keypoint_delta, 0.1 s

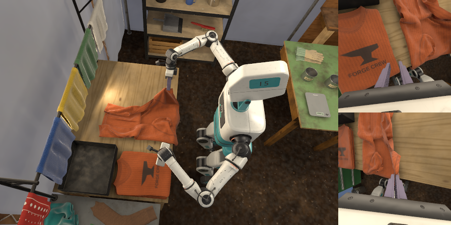R 70 1321 865, -3 94 -34, 15 34 93, 4. L 25 1378 407, -6 96 28, 25 -26 93, 30. Base. Camera 2304, 5 89 45, 100 -6 0

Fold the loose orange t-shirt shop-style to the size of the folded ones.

R500498497501502505499499496 L500500501500500499500500499 B500500500
